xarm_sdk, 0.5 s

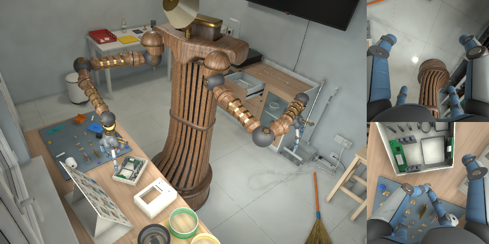R 616 -112 102, 4 4 -100, 83 -56 1, 5, tips 0 -12 178, 116 0 177, 0 13 179, -124 0 174. L -153 714 210, 0 0 -100, 66 75 0, 195, tips 0 110 179, 110 0 179, 0 -110 179, -110 0 179. Base. Camera 1322 837 1279, -66 -42 -62, -58 82 6
right.set_servo_cartesian([615.6, -111.9, 102.4, 179.2, -3.3, 55.8])
right.set_gripper_position(24)
right.move_thumb(0.0, -11.9, 178.2)
right.move_index(115.7, -0.1, 176.8)
right.move_middle(0.2, 13.2, 179.3)
right.move_ring(-123.9, 0.0, 174.3)
left.set_servo_cartesian([-152.5, 714.2, 210.5, -179.8, 0.2, 138.7])
left.set_gripper_position(850)
left.move_thumb(0.0, 109.7, 178.9)
left.move_index(109.8, 0.0, 178.8)
left.move_middle(0.0, -109.8, 178.8)
left.move_ring(-109.8, 0.0, 178.8)
base.move(0.0, 0.0, 0.0)

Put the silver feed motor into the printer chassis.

right.set_servo_cartesian([597.8, -26.1, 102.2, 179.0, -3.4, 59.7])
right.set_gripper_position(0)
right.move_thumb(0.0, 4.1, 168.1)
right.move_index(115.3, -0.1, 177.0)
right.move_middle(0.1, -12.9, 161.4)
right.move_ring(-129.0, 0.0, 170.7)
left.set_servo_cartesian([-152.6, 714.3, 210.4, -179.8, 0.1, 138.7])
base.move(0.1, -0.1, 0.0)
